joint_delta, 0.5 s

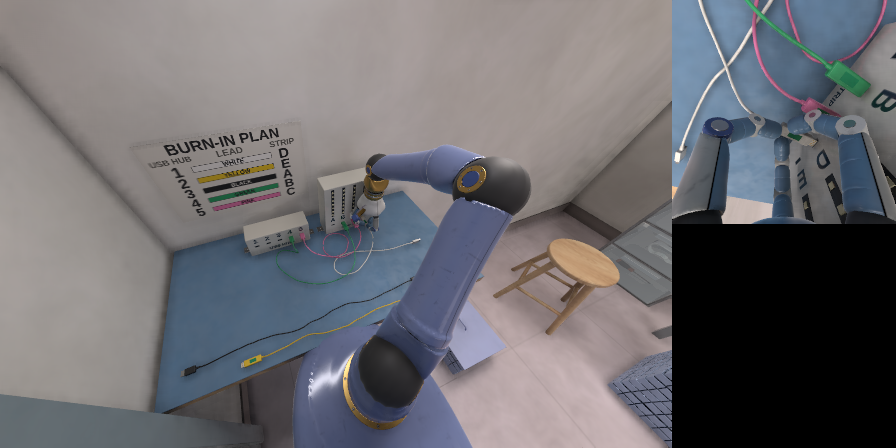R joints -114 -37 -124 103 -36 56 4, 490 -188 822, 7 1 -100, 100 -1 7, 11, tips 0 -11 131, 14 5 133, -14 5 133. Torso joints 394. Base. Camera 14 121 1419, 64 -25 -73, -37 -93 0

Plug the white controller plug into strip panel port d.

R526529504546500418499489t500502499i491498495m509498495
